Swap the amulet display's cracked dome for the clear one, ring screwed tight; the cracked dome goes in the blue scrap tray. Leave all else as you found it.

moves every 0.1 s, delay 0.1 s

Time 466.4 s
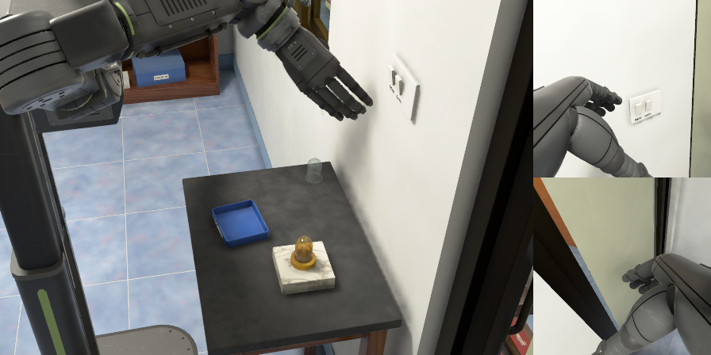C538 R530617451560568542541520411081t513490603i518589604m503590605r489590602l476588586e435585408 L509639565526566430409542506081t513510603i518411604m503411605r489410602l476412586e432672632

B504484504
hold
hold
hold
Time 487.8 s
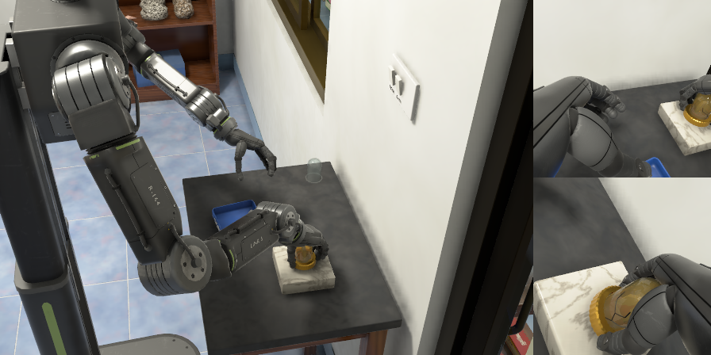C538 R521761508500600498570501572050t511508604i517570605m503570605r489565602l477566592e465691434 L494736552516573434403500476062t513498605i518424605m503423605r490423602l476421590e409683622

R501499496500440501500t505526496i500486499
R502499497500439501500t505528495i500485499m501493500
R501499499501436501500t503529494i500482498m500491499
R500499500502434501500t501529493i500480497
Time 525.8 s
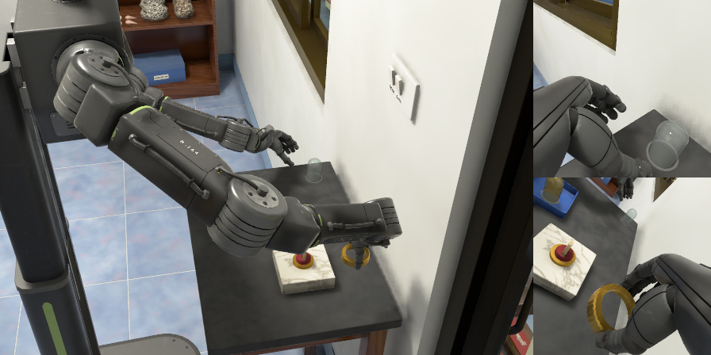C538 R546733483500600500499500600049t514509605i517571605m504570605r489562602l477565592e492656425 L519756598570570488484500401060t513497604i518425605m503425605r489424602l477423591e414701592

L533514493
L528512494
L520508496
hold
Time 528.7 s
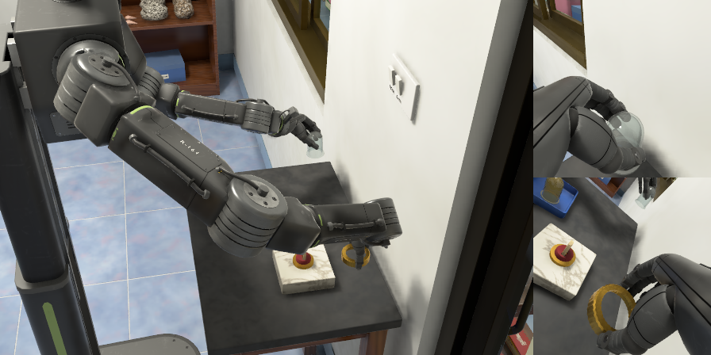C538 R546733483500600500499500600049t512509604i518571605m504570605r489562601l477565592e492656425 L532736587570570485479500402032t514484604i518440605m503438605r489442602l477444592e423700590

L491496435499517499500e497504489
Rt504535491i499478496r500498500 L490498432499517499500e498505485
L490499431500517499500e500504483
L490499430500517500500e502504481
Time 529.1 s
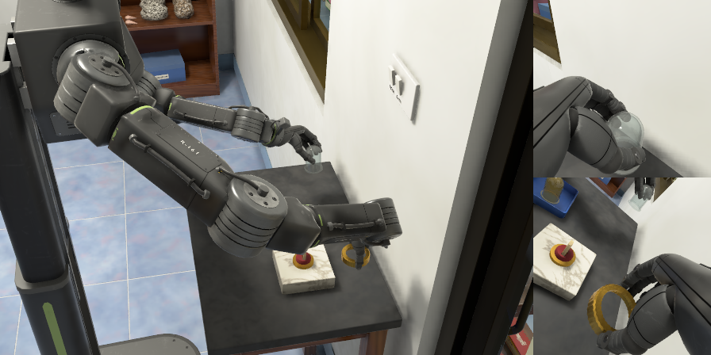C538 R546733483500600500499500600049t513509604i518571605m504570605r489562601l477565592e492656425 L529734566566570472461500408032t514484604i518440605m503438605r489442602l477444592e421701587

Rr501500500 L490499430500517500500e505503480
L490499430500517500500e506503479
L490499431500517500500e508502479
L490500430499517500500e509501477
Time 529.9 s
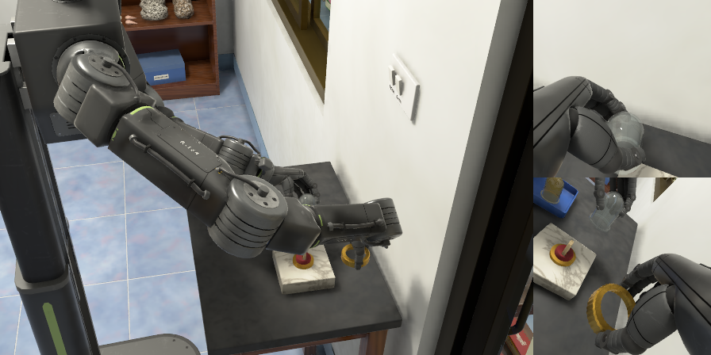C538 R546733483500600500499500600049t514509605i517571605m504570605r490562602l477565592e492656425 L523734520551570450430500428032t513484604i518440605m503438605r489442602l477444592e425703572

L495509472500507500500
hold
Rr500497500
Lt499484497i499508499m501506499r501503499
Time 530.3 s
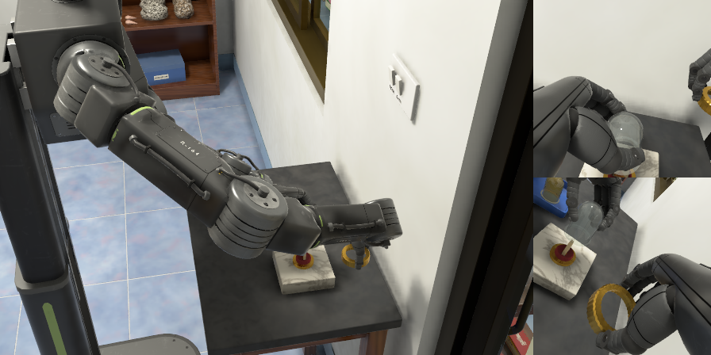C538 R546733483500600500499500600049t513509605i517571605m504570605r489563602l477565592e492656425 L522737508547570446424500435032t513484604i518441605m503438605r489442602l477444592e427703567

hold
Rr500502500
L499502500501501501500
L499507500502501501500
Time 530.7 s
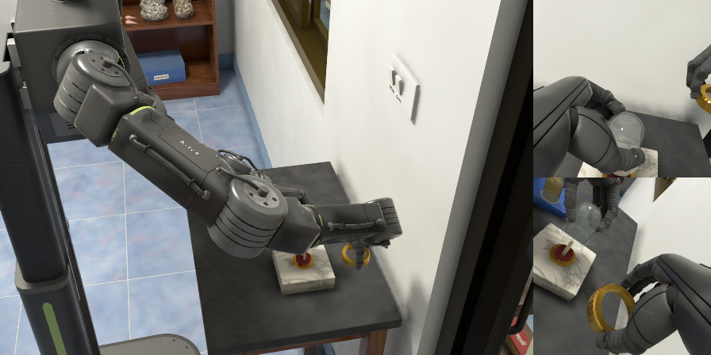C538 R546733483500600500499500600049t513509605i517571605m504570605r489562602l477565592e492656425 L521737507546570446424500435033t513485605i518440606m504438606r489442602l477444592e427703567

Rr500497499 L499513499503500502500
L499518499503500502500
L498522499
L498525500e507498496
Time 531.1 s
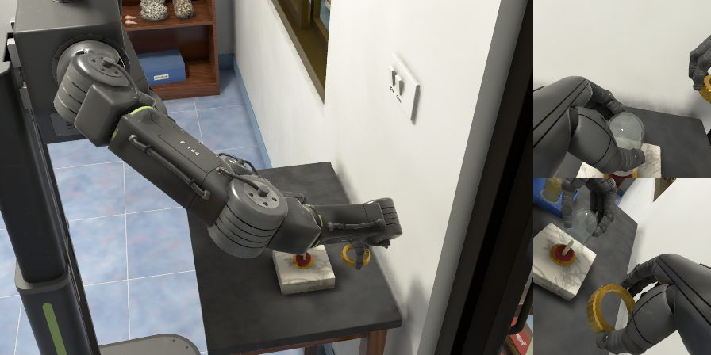C538 R546733483500600500499500600049t513509605i517571605m504570605r489562602l477565592e492656425 L521741507545572447423500436033t512485605i518441606m504438606r489442602l477444592e427703566

Rr501499500 L498522501501500500500e508498500
Lt500482496i500509498m500506498
Lt501480495i500510497
L499501501t501479495m500507498
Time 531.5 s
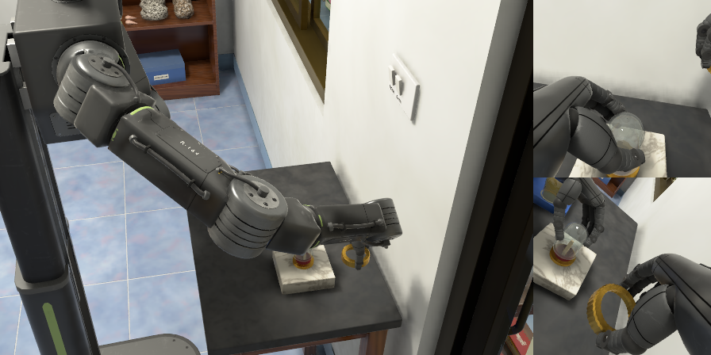C538 R546733483500600500499500600049t513509605i517571605m504570605r490562602l477565592e492656425 L521748507544573448423501436033t512485605i518441606m504438606r489442602l477444592e429702565

Lt501478494
Lt501477494i499510497
Lt500482496i499508498m500506498
L499500501t500484497
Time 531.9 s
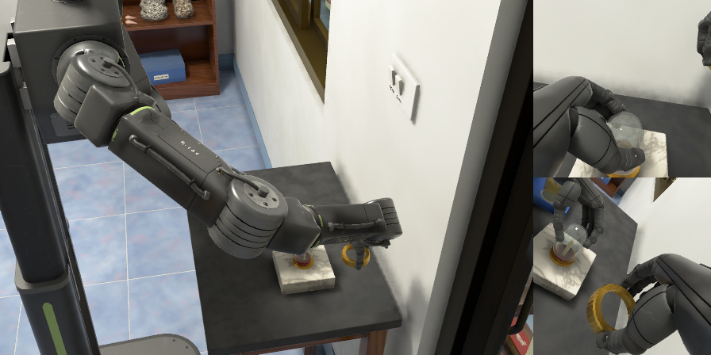C538 R546733483500600500499500600049t513509605i517571605m504570605r490562602l477565592e492656425 L521749507544573448423501436033t513484604i518441605m503438606r489442602l477444592e429702565

L498502501
L498504501
L498505501
L499506501
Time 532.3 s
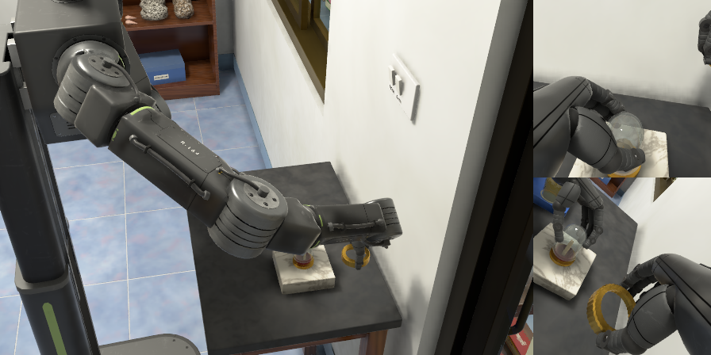C538 R546733483500600500499500600049t513509605i517571605m504570605r490562602l477565592e492656425 L521749507544573448423501436033t513485605i518441605m503438605r489442602l477444592e429702565

L499507501e506498500
L499506501e507498501
hold
hold
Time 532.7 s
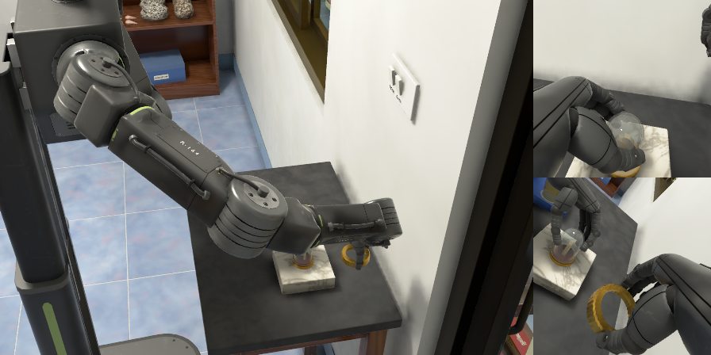C538 R546733483500600500499500600049t513509605i517571605m504570605r490562602l477565592e492656425 L521752507544573448423501436033t513485605i518441605m503438605r489442602l477444592e430702565

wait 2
Lt500491499i500504500m500503500r500501500
L499499501500499500500t499500500i500501500m500501500r500501500
Lt500501500i500499500m500499500r500499500l500499500
L499500500500500500500t500501500i500498500m500498500r500498500l500498500
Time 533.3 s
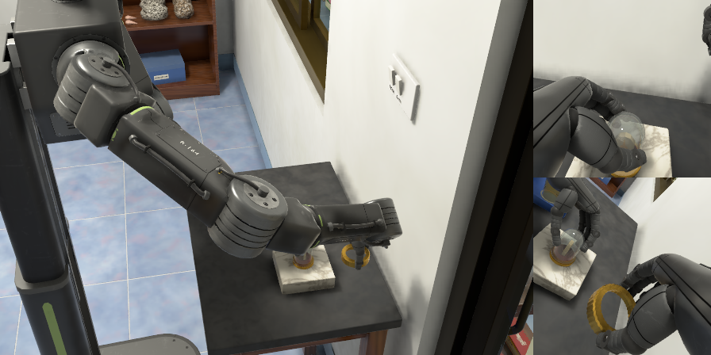C538 R546733483500600500499500600049t513509605i517571605m504570605r490562602l477565592e492656425 L521752507544573449424501435035t513487605i518440606m503438606r489442602l477444592e431702565

Lt500501500i500498500m500497500r500497500l500497500
L497498502t500502500i500497500m500497500r500496500l500496500
L491488509t499507500i500491500m500492500r500489500l500487500
L484479518t499510500i500487500m500489500r500488500l500483500
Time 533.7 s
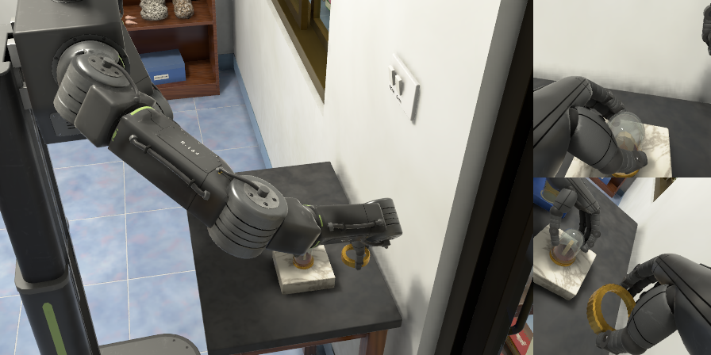C538 R546733483500600500499500600049t513509605i517571605m504570605r490562602l477565592e492656425 L521752507544573449423501436040t514488605i518437605m503435605r489438602l477440592e431702565

L479472525i499489500r500488500
R496498503 L475471530500501500500r500492500l501494499
R484500515500497500500 L474474537500506500500t500501500l501498499e480498551
R470502529500494500500 L472479544499512500500l500498499e482491564
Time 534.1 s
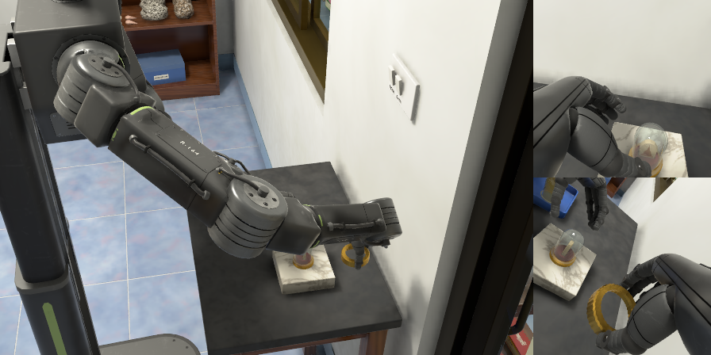C538 R545733483500600500499500600049t513509605i517571605m504570605r490562602l477565592e492656425 L515744515544574448423501436060t513497605i518425606m503425605r489425603l477424591e424703574

R458503541500491500500 L472484551499517500500l500499500e484482576
R453503546500491500500 L471487556499520500500l500501500e485473580
R452502548500490501500 L471489558499521500500l500501500e486465581
R453504545501491501500 L470489559499521500500l500499500e488457578
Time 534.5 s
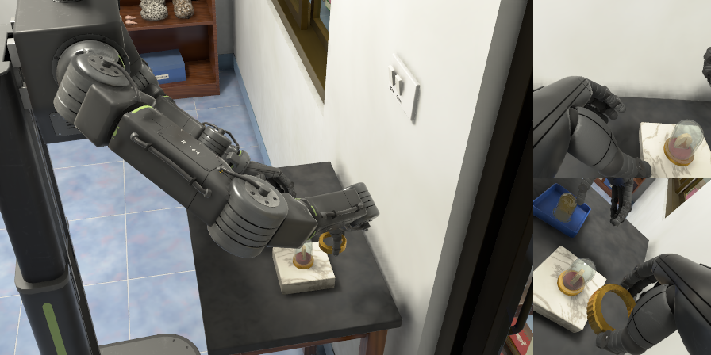C538 R533735495500600499490501600049t513509605i517571605m504570605r490562602l477565592e492656426 L506739531534573441413501451060t513497605i517425606m503424605r489424603l477424591e418699596

R463508535501493501500 L470489559499521500500l500500501
R474513523501495500500 L472490556500520500500
R486511512 L480492541500515500500l500499500
L488495523
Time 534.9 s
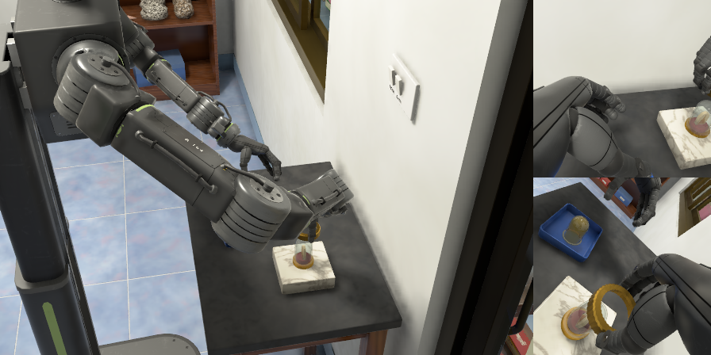C538 R522738507500600500482500598049t513509605i517571605m504570605r490562602l477565592e493658429 L496736549520573435404501471060t513497605i517425606m503424605r489424603l477424591e414685620

Ll500499500
hold
R499500499
hold
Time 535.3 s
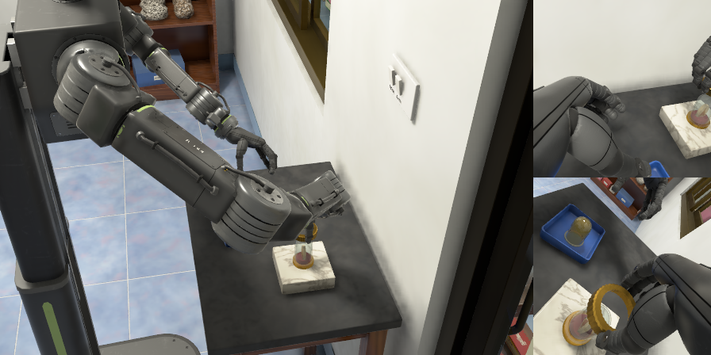C538 R521739507500600500482500598049t513509605i517571605m504570605r490562602l477565592e493659430 L495735553517573434403500476060t513497605i517425606m503424605r489424603l477423591e413679625

R499504500 L499500500
R500512500
R500520500
R500525500
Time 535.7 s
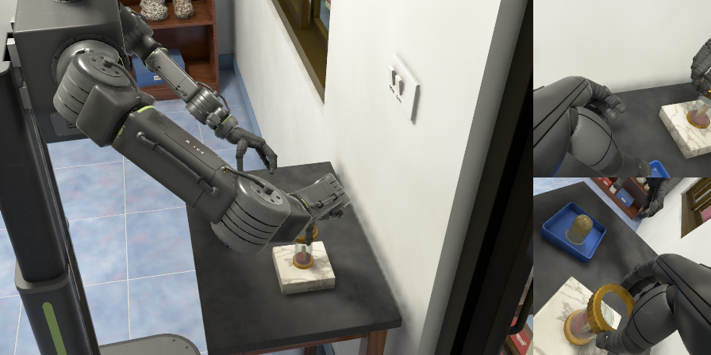C538 R521741507500600500482500598049t513509605i517571605m504570605r490562602l477565592e493660430 L495735553517573434403500476060t513497605i517425606m503424605r489424603l477423591e413679626

R499523500500496500500
R499517500499488500500
R499510500500481500500
R499505500500477500500
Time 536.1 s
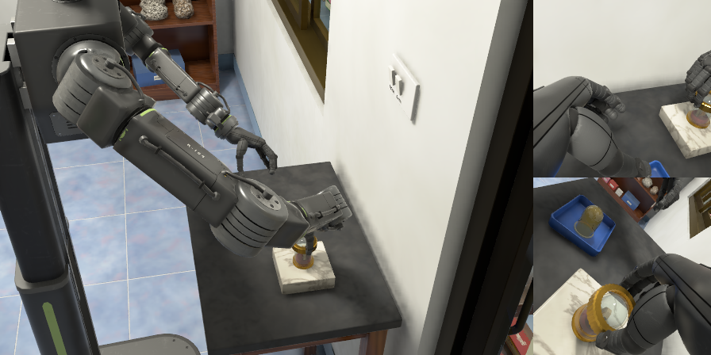C538 R521748507499600500475500597049t513509605i517571605m504570605r490562602l477565592e492665434 L495735553517573434403500476060t513497605i517425606m503424605r489424603l477423591e413679626

R498504500500475500500
R499503500500475499500e508503524
R499503500500474499500
R499503500500475500500
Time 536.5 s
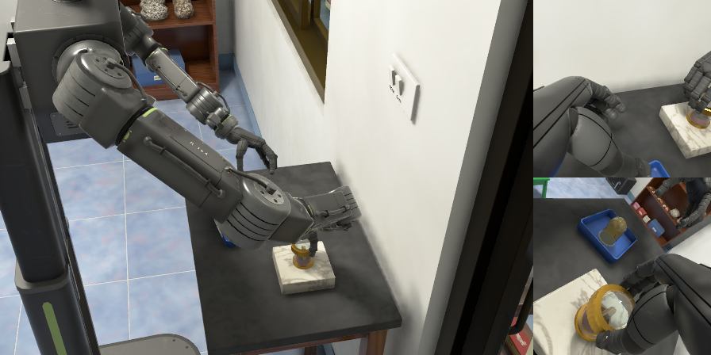C538 R521750507500600500449500586049t513509605i517571605m504570605r490562602l477565592e494668441 L495735553517573434403500476060t513497605i517425606m503424605r489424603l477423591e413679625

R499504501500475500500
R499505500500475500500
R499509500499475500500
R499513500499475500500
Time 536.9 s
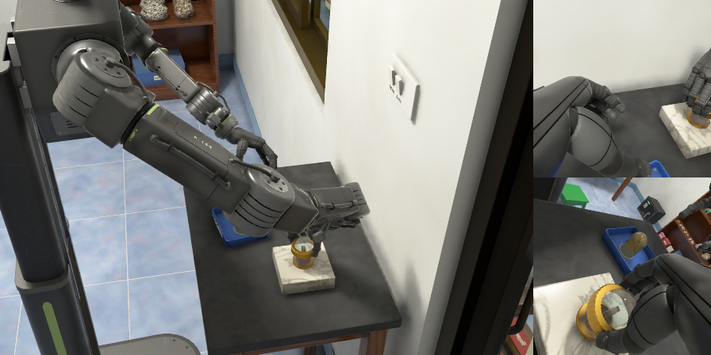C538 R521752507500600500427499568049t513509605i517571605m504570605r490562602l477565592e496669449 L495735553517573434403500476060t513497605i517425606m503424605r489424603l477423591e413679625

R499516500499478500500
R498516500500482500500
R498514500500489499500
R498512500500494499500
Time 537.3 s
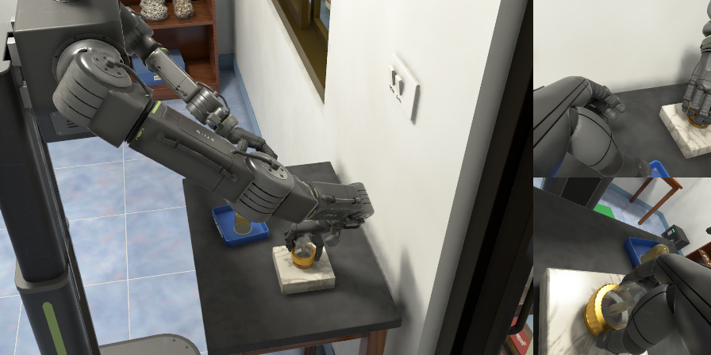C538 R521757508499600500413499549049t513509605i517571605m504570605r490562602l477565592e496671461 L495735553517573434403500476060t513497605i517425606m503424605r489424603l477423591e413679625

R498508499
hold
hold
hold
R499501499500521500500
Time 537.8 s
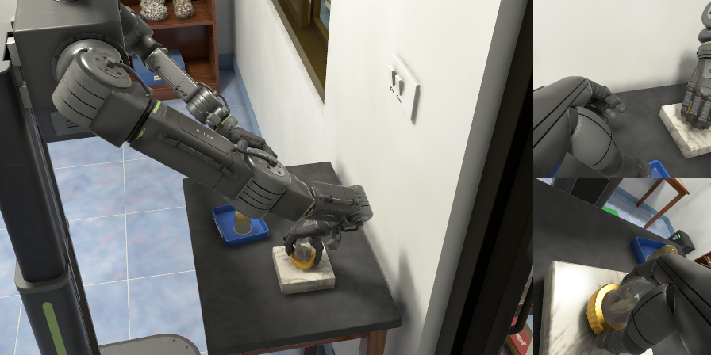C538 R521760508500600500411500546049t513509605i517571605m504570605r490562602l477565592e495673465 L495735553517573434403500476060t513497605i517425606m503424605r489424603l477423591e413679625

R499501499500541500500e497501457
R499501498500558500500
R499501498500564500500
R499501498500566500500e487495443
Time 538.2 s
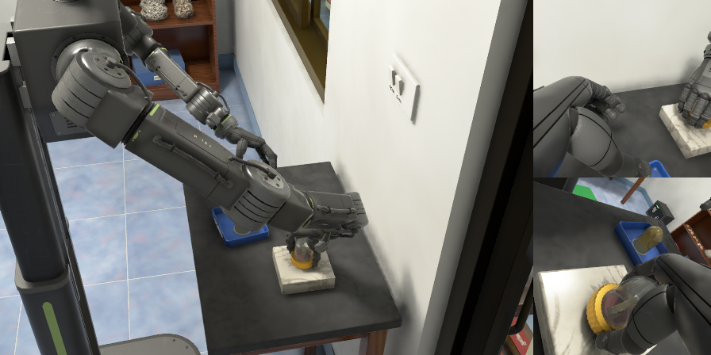C538 R521760508500600499431501572049t513508605i518570605m504569605r490562602l477565592e494673454 L494735553517573434403500476060t513497605i517425606m503424605r489424603l477423591e413679625

R499501498501565500500
R499501498501555500500e498484468
R498501499502543500500
R499501498501533500500
